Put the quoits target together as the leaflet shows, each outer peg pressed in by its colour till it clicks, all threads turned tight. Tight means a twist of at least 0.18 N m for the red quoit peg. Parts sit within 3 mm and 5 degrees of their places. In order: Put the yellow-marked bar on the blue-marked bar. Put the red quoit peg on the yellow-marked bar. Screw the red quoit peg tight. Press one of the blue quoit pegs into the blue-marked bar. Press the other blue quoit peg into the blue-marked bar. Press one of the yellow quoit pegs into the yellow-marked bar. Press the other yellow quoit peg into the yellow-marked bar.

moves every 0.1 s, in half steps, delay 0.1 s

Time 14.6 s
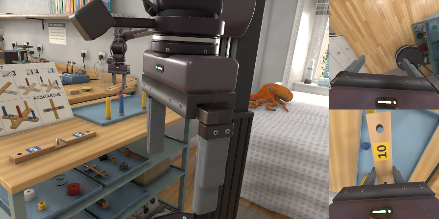C517 R442572575500600501403500523044e512484581 L509538311500600499460501592110e568434339

R465486403498472500500e436472516
R465490403498472500500e426470513
R468496401500472500500e421478505
R468498401500474500500e409472499
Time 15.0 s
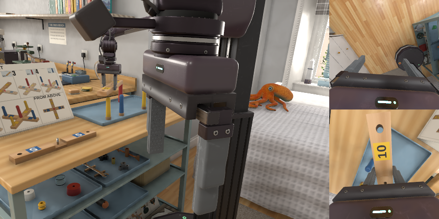C517 R434570553500600500400500502044e497479583 L509538311500600499460501592110e568434339

R476500416498476500500e414466496
R482500433498480500500
R483500440500482502500
R485500442500484502500
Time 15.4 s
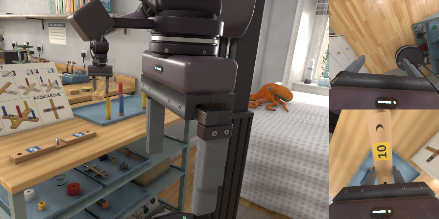C517 R429571536500600500401500485044e480473581 L508538311500600499460501592110e569434339

R485502442500484500500
R485504440500484500500
R483506427500480500500e465562455
R481510411500476500500e448552445
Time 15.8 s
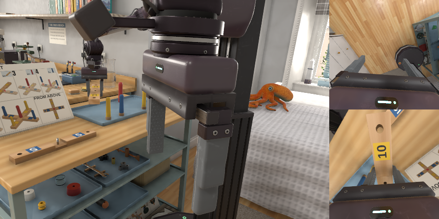C517 R425572522501600500404501472044e473485573 L509538311500600499460501592110e569434339

R478510399500472502500e441544438
R480512397500472502500e439536434
R484514399500472502500e438524430
R484514399498472500500e438516426
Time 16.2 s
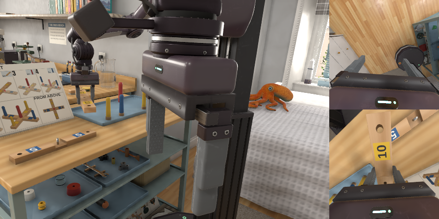C517 R421576499500600500412500452044e460492559 L509538311500600499460501592110e569434339

R486516400498474500500e439510422
R490520400500474502500e439502418
R492522400500472502500e444496415
R492524402500472502500e455502408
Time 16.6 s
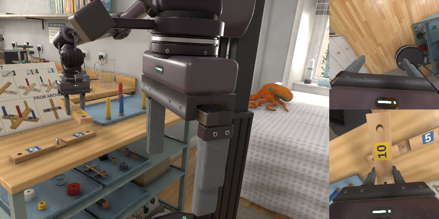C517 R418581477500600500424500435044e448493542 L509538311500600499460501592110e569434339

R495528407500474502500e471512408
R499534411500474500500
R500536432500478500500
R501534458500484502500
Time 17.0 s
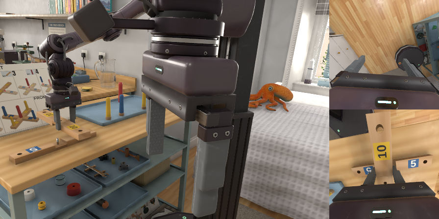C517 R417589458501600501438501421044e443496523 L509538311500600500460501592110e569434339

R502528482498490502500
R502522496
R502516502
R502510502
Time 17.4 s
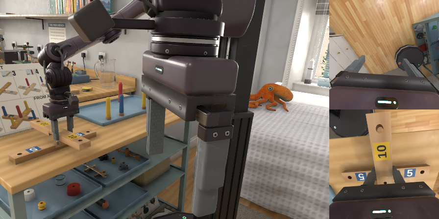C517 R417594455500600500442500419044e444498519 L509538311500600499460501592110e569434339

hold
hold
hold
hold
hold
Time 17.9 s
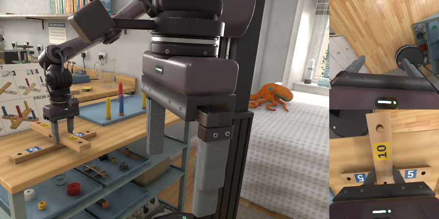C517 R417595455500600500442500419044e444498519 L509538311500600500460501592110e569434339

hold
R502498504
R502496504
R502496504
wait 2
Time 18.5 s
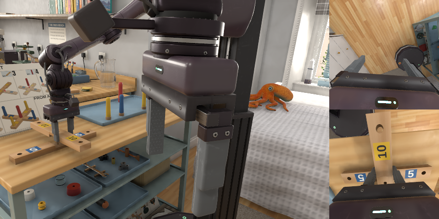C517 R417595455500600500442500419044e444498520 L509538311500600500460501592110e569434339

R502500502
R498508504
R494514503
R496512503
hold
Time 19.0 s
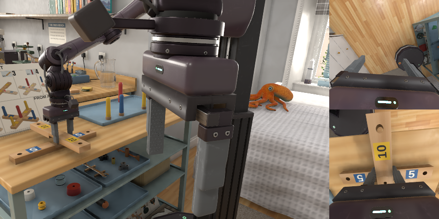C517 R416597455500600500442500419044e444499518 L509538311500600499460501592110e569434339

R502500502
hold
hold
R500498502
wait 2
R502498502
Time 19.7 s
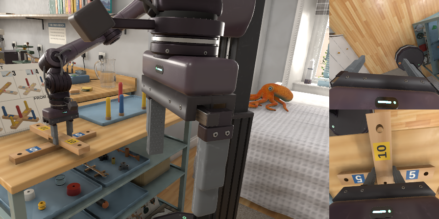C517 R416598455500600500442500419044e444499518 L509538311500600500460501592110e569434339

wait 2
R502502502
R502504502
R502506502
R502504502
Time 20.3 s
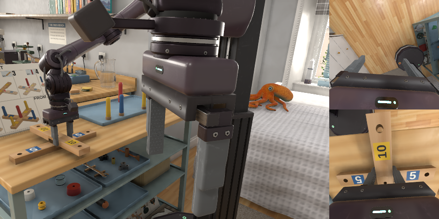C517 R416599455500600500442500419044e445499518 L509538311500600500460501592110e569434339

R502502502
R500502502
hold
R502498502
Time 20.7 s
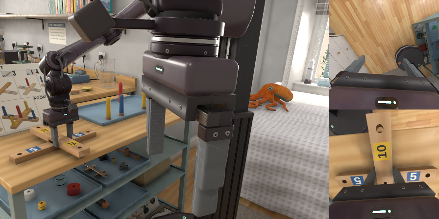C517 R416600455500600500442500419044e445500517 L509538311500600500460501592110e569434339

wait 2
R502502502
R502508502
R502508502
R502506502
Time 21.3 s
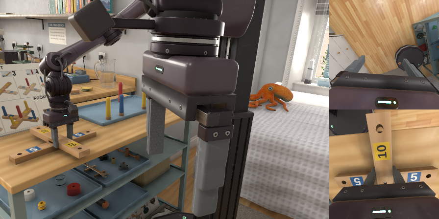C517 R416602455500600500442500419044e445500517 L509538311500600499460501592110e569434339

hold
hold
R502498504
R500498504
hold
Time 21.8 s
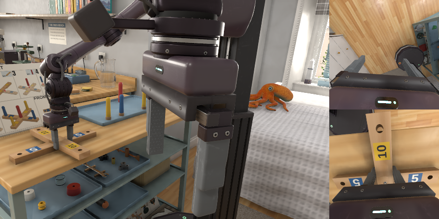C517 R416602455500600500442500419044e445500517 L509538311500600500460501592110e569434339

R500498502
R500498500
hold
R502498500
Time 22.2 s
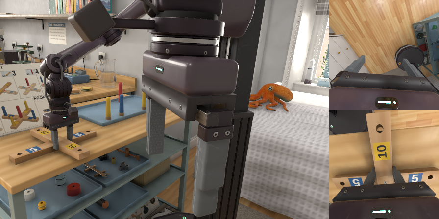C517 R416603455500600500442500419044e445500516 L509538311500600499460501592110e569434339

R502500502
hold
hold
hold
R502502504
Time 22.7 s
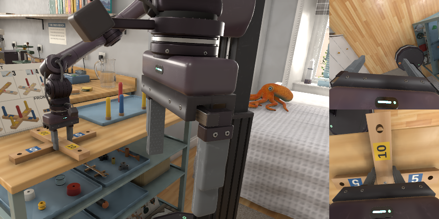C517 R416603455500600500442500419044e446500516 L509538311500600500460501592110e569434339

R502508504
R502508502
R502506502
hold
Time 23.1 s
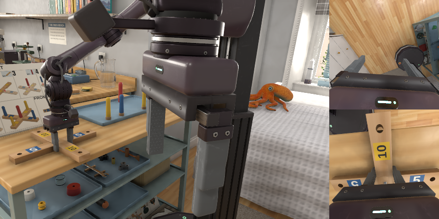C517 R416605455500600500442500419044e446501515 L509538311500600500460501592110e569434339

hold
hold
R508498517500506500500
R514498534500512500500
R524498555500520500500
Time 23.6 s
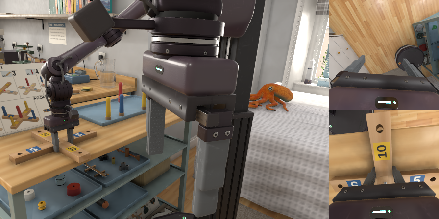C517 R417605457500600500440500420044e447501519 L509538311500600500460500592110e569434339

R530498568500526500500
R531498574500528500500
R532498572500528500500
R530498572500526500500
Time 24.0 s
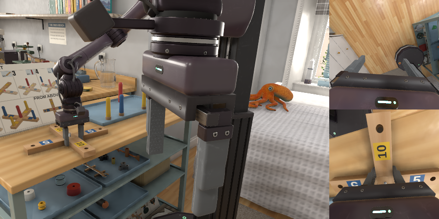C517 R423605471500600500426500433044e451501535 L509538311500600499460501592110e569434339

R528498568500524500500 L504498502
R522498555502520500500
R516498538502514500500
R510498521500508500500
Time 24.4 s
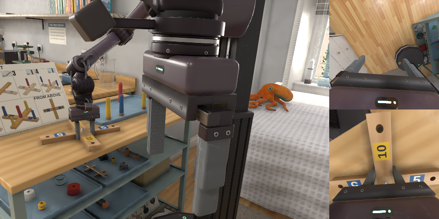C517 R428605484500600500416500446044e455499546 L509538311500600499460501592110e569434339

hold
hold
hold
hold
hold
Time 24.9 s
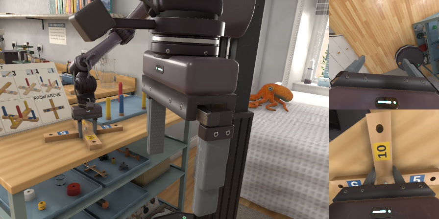C517 R429605485500600500414500449044e455499547 L509538311500600499460501592110e569434339

R500500500
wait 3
R500500502500500500515
hold
hold
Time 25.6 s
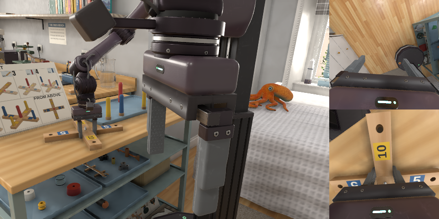C517 R429605485500600500414500449048e455499546 L509538311500600499460501592110e569434339

hold
hold
hold
R504486502500500500495
R502466502
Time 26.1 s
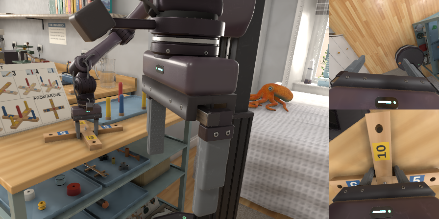C517 R429605485500600500414500448059e455499547 L509538311500600499460501592110e569434339

R498448516500494500500
R493438539500482500500
R488438565500472500500
R486448585500466500500
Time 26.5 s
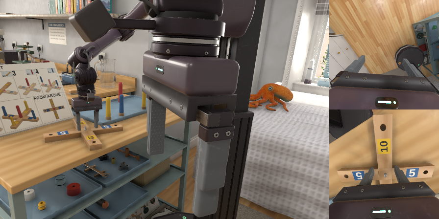C517 R427593491499600500419500441054e455491555 L509538311500600500460500592110e569434339

R488458595500464500500
R490464600500464498500
R492466602500466498500
R494468602500466500500
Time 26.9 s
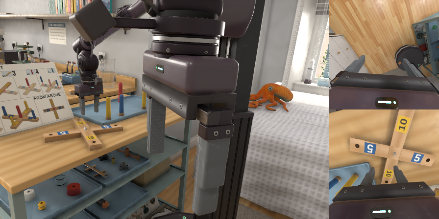C517 R424584511500600500438500421054e460477568 L509538311500600499460501592110e569434339

R496470602498464500500
R498472600498464500500
R500474603500466500500
R502474603500466500500
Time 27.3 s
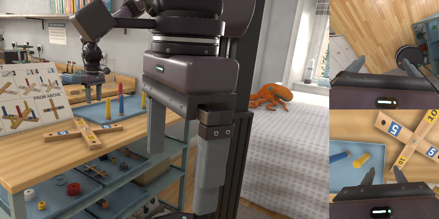C517 R424578534500600500461500408054e467463577 L509538311500600499460501592110e569434339

R502474603500466500500
R506476603500464500500
R508476604500464500500
R510476604500466500500
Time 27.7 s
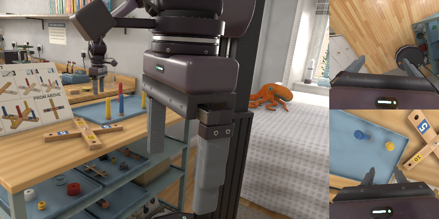C517 R424572556500600500487500401054e474450581 L509538311500600499460501592110e569434339

R510478602500468502500
R514480602500470502500e520470504
R516480603500478500500e520476504
R516480603
